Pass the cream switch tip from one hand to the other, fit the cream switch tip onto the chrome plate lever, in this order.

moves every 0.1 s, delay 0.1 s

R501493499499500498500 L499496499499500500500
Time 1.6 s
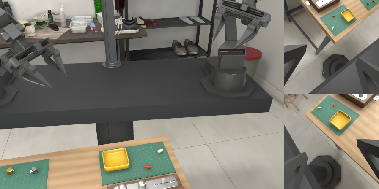C530 R443587405562577484466508406066 L559568426451578461426487566066

L495502497498501501500
L489510493498501501497
L479524487496503502500
L468538482495504502497
L462548479493505503500
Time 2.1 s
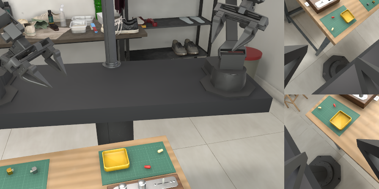C530 R443587405562577485467508406066 L556572423450577460427488568061

L460554478493505503497
L461555477493504503500
L462553475493504504500
L466548476493503504500
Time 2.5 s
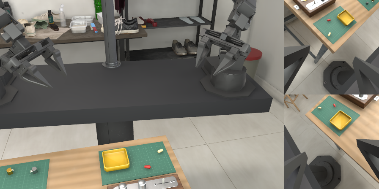C530 R443587405562577485466508406066 L541592415445572458434492574058

L472542478495502503495
L477535481497500503500
L480529484498499503497
L481523486497499503500
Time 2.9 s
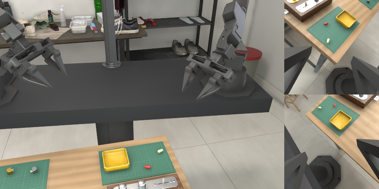C530 R443587405562577485466508406066 L533605408441568456437496578050

L482519486497499503500
L482517486497499503500
L481517486498500504495
L480518485498500504500
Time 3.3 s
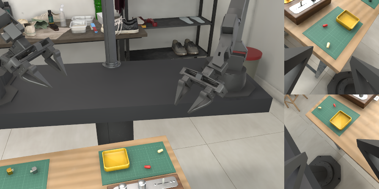C530 R443587405562577485466508406066 L528612405440566454439499579045

L480520484498500504500
L480521484497500504500
L480521485497500505495
L481518486497500505500
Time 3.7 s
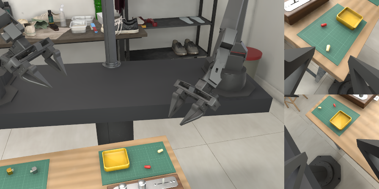C530 R443587405562577485466508406066 L523620402438564454441501581040

L482514487
L486508490498499503500
L490502493
L493497494498500502500
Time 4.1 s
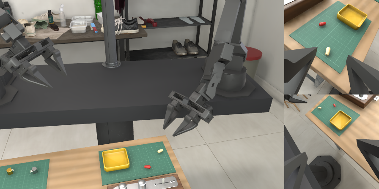C530 R443587405562577485466508406066 L519627399437562453441500581040

hold
L496494495498500502484
L495496495
L494500493498500501500
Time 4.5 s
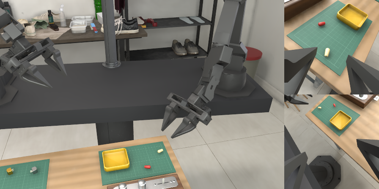C530 R443587405562577485466508406066 L518627399437561453441500580024

L491506492498501500500
L488511490
L487513488498501500500
L487513487
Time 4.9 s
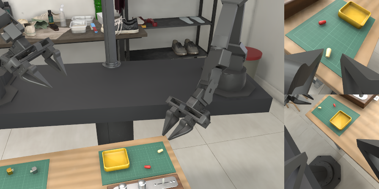C530 R443587405562577485466508406066 L517631397437562453441502581024

L489510488499501501500
L490506490499501501500
L492502492
R501493498
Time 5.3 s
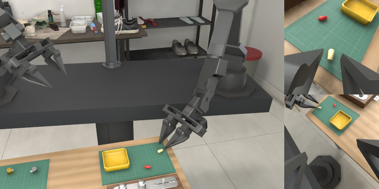C530 R443587405562577485466508406066 L515636395438563454442502581024

hold
hold
L495494496498500501496
L495494496497500502500
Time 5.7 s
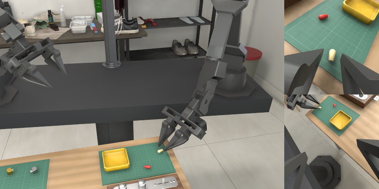C530 R443587405562577485466508406066 L515637395438563454442502581023

L496495496497500503495
L497499498499500502500
L499504501
L500505501501500500500
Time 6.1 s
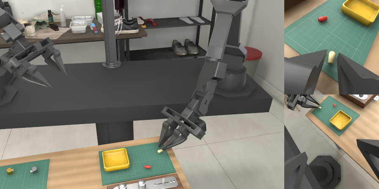C530 R443587405562577485466508406066 L514637394437562453442502581015

L500502500
L499496499499500501500
L499491497498500502500
L498490497498500502485
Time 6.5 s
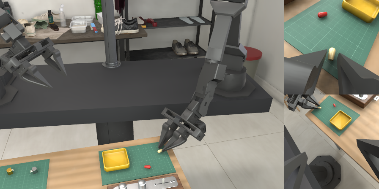C530 R443587405562577485466508406066 L514638395437562454442502581015

hold
hold
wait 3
R509495497497498498500 L497480495497500502500
R518498494494495498500 L495469493496500502500
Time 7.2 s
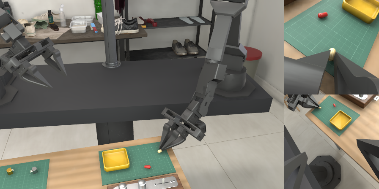C530 R443587405562577485467508406066 L514638395437562454442501581006

R531503491491490497500 L491455493496502501500
R541508489488486497495 L487447493496505500500
R546511487487484497500 L484448493497507499500
R548512485487484497500 L484454493496508497500
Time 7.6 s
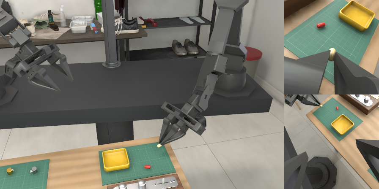C530 R451591403564575485479499402061 L513629394436563455443500582006

R549512484487484497500 L485461493496509497500
R550512484487484497496 L485465493495509497500
R550511483487484497500 L485467493495510497500
R549511484487484497497 L484469493496510496500
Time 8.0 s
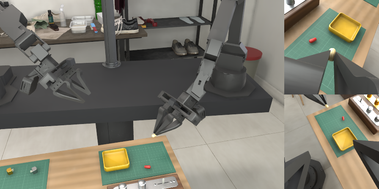C530 R466598398567573488498485401057 L509622393436566461449500586006

R548512484487484497500 L483474493497511495500
R547513484487484497500 L482479494499512494500
R544511486488486497500 L482482495499513494500
R538508488490488497495 L483486496500512494500
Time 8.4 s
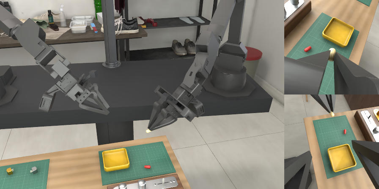C530 R482607393569571492519470407054 L504616392436571470459501591006

R531503491492491497500 L485487497499511495500
R524499494494493497500 L487487497499509496500
R516495496 L490489497
R511492498
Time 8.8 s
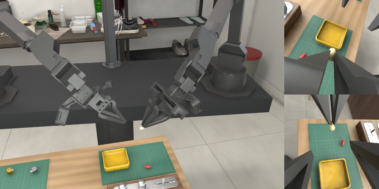C530 R488610391571571493527464410049 L501615392438575477467502594006

hold
hold
R510494499498500498493
R515498499498500499485
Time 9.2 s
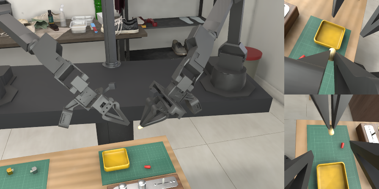C530 R489611390571570493527464411047 L501614392438576478469503595006

R522502498497500499500
R526503497496500500492
R524501497
R520498497496500499500
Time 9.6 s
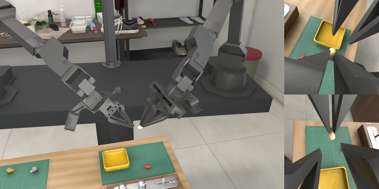C530 R494615390569572492527464411026 L501614392438576478469503595006

R514493497
hold
hold
hold
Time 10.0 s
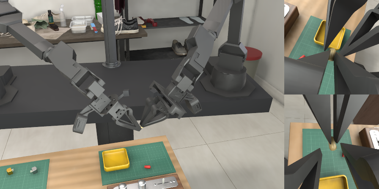C530 R497617390569572491528462412026 L501614392438576478469503595006

R504486498498501497490 L495491498499500502500
R504483498 L495489499
R503483498499501497500 L495488499499500503500
hold
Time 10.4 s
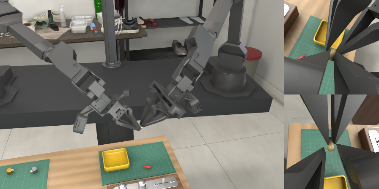C530 R497616389569572490527462412016 L500614392438575478469502595006

hold
hold
hold
R503483499499500497484
hold
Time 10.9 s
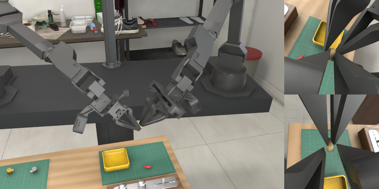C530 R497616389569572490527462411008 L500614392438575478469501595006

hold
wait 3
L497489498498500502521
hold
hold
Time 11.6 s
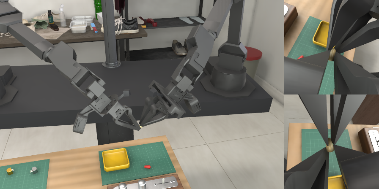C530 R497616390569572490527462411008 L500614392438575478469501595027

hold
L499488498
L502484498497500504500
L507480500496500506500
L513476502495500509500
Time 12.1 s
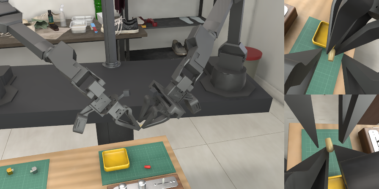C530 R497616390569572491527462411008 L501613393436573478470502595027

L516473503495499510500
L517474504496499510500
L514476504497498509500
L511478504497499508500
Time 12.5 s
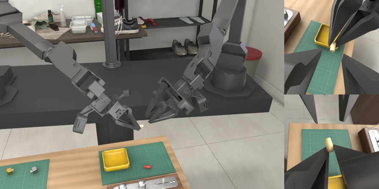C530 R497616390569572491527462411008 L506609394430567476470502595027

L506480502497499507500
L503483501
hold
hold
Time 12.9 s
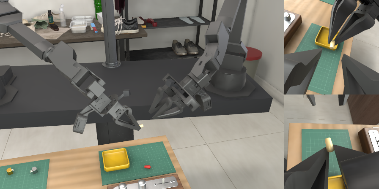C530 R497616390569572491527462411008 L507608395428565475469502595027

hold
R504486497496498499500 L509485501498501502500
R506489495493495500500 L519482504497503502500
R508490491488491502500 L536477506497505503500
R509492489483488504500 L549473509497506503500
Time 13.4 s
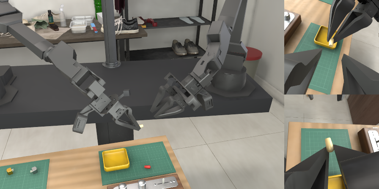C530 R498616388568573490532458415008 L512606396427564477472502596027

R508492486481487506500 L557472512498507503500
R508491486480486506500 L560473515498507503500
R508490486480486506500 L558475516498508503500
R507490486479486506500 L556475516498507503500
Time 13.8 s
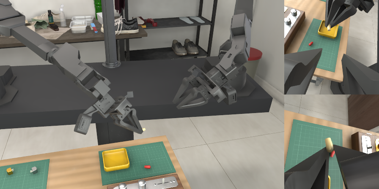C530 R499617384563576485548446430008 L531600400423562483480502598027

R508489486479486506500 L554474515498507502500
R509489486479485506500 L553473514497507502500
R510489486480485506500 L548476512497507502500
R510489486480485506500 L541479510497506502500
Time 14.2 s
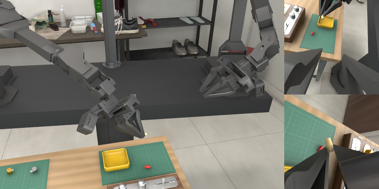C530 R500618380559577478563438452008 L549594405421560489487501599027

R509490486480486506500 L532482507497505501500
R509489487479486505500 L523485505
R509489486479486505500 L514487502497502500500
R509488486479486505500 L507489500
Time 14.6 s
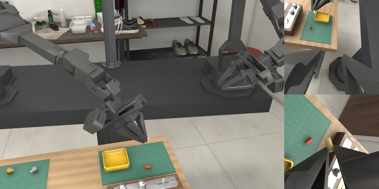C530 R501618376557577472573437473008 L557592407420559493491501600027

R510487485479486505500
R510487485479486505500
R511487485479485505500
R511487486479485505500
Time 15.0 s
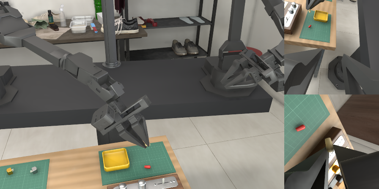C530 R503619371555575463581442502008 L558592408420559493492500600027

R511488486479486505500
R510487486480486505500
R510487485479486505500
R508487484479486505500
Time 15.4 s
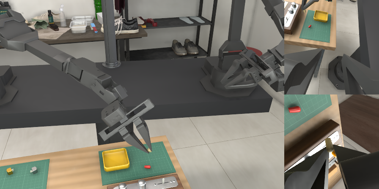C530 R504619367555572458584451525008 L558592408420559493492500600027

R507486484479487505500
R507486484479486505500
R508485483480486505500
R509485483480486505500
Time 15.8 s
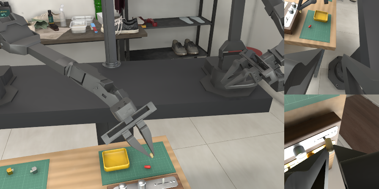C530 R506620364556567452581466547008 L558592408420559493492500600027

R508485482480487505500
R508485483480487505500
R508485485481488504500
R507484487484490503500
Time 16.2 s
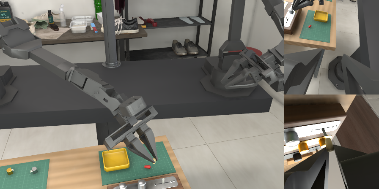C530 R508620359558562447573488567008 L558592408420559493492500600027

R506485489487492501500
R505485491490494500500
R505485493
hold
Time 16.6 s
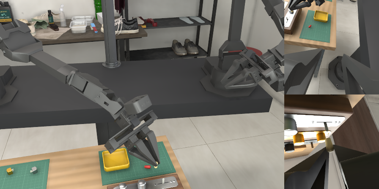C530 R509620357560559446569497573008 L558592408420559493492500600027

hold
hold
R506486494
R510488491499500497500
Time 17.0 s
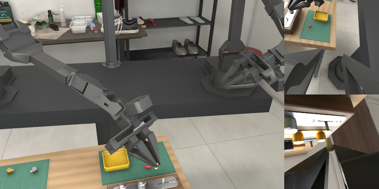C530 R509620357561558445568498573008 L558592408420559493492500600027

R512491488
R512493487500501497500
R509494488
R507492490
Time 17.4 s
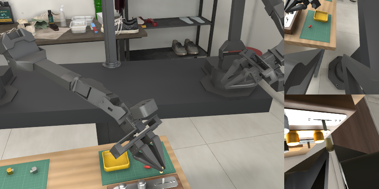C530 R512622354561558446568497573008 L558592408420559493492500600027

R505490493
hold
hold
hold
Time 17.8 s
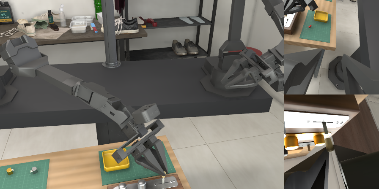C530 R513623354561558446568497573008 L558592408420559493492500600027

R501489496
R501493496499501499500
R501495496
R501494496
R501492496
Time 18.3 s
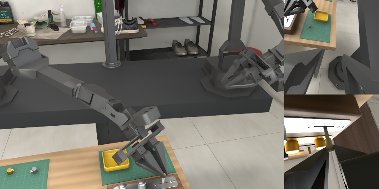C530 R513625354560559446569497573008 L558592408420559493492500600027

R501492496499500499500
hold
hold
R498499498500501499500
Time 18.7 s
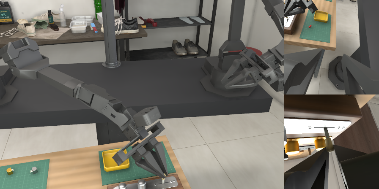C530 R513625354560559446568497573008 L558592408420559493492500600027

R496507500501501501500
R494515501502501503500
R492521502503501504500
R491526503504501505500
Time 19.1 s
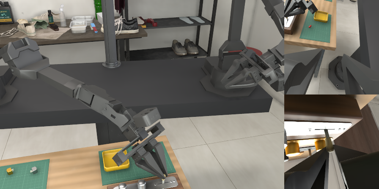C530 R513626354560559446569497573008 L558592408420559493492500600027

R490529503504501506500
R490530503
hold
hold
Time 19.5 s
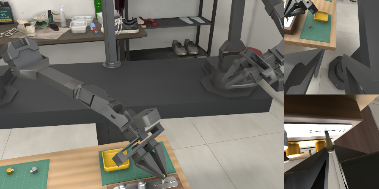C530 R513626354560559446569497573008 L558592408420559493492501600027

R491530503
R492531503
R491533503
R491535504505502507500
R490538504
R490539505
R490540506505501507500
